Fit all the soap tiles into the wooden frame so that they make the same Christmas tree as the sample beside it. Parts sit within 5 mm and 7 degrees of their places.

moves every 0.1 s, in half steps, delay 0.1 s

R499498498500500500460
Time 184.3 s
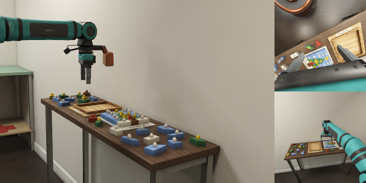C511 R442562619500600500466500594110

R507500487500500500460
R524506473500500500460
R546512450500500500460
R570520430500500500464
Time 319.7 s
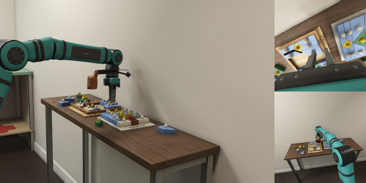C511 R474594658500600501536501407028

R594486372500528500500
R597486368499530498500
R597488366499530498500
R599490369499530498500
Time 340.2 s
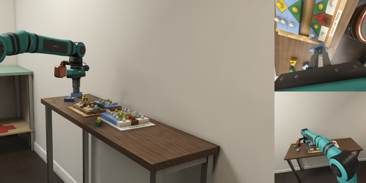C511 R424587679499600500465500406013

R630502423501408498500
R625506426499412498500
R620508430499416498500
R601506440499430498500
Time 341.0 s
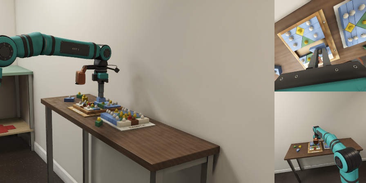C511 R457589661500600500541500409013

hold
hold
hold
R501516498
R500536500502502499500
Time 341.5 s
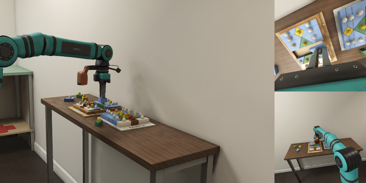C511 R458589660500600500543500410013

R500550500
R499550498
R499544496
R499538496
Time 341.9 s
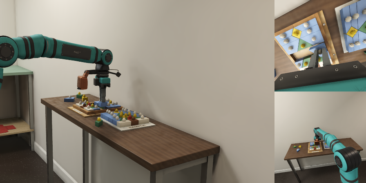C511 R458597660500600500542500409013

R501526496
R502516494
hold
hold
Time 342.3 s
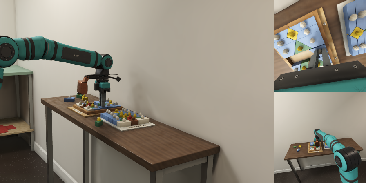C511 R458601660500600501542500409013

hold
R499496496500500500510
R499496496500500500507
hold
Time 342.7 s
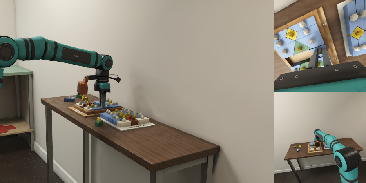C511 R458602660500600501542501409022

hold
R499494498
R500478500
R498462501500502500500
R486456515500516500500
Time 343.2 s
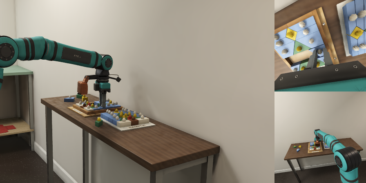C511 R458600660500600501542500409020

R468460533500534500507
R445470558500558500500
R425476579500580500500
R410482596500596500500
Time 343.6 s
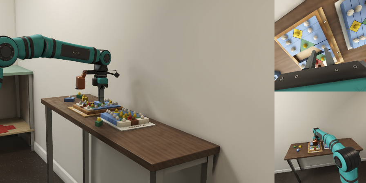C511 R453595666500600500524500403027

R401484606500608500500
R396488611502612501500
R396490613502616501500
R393494614502616501500
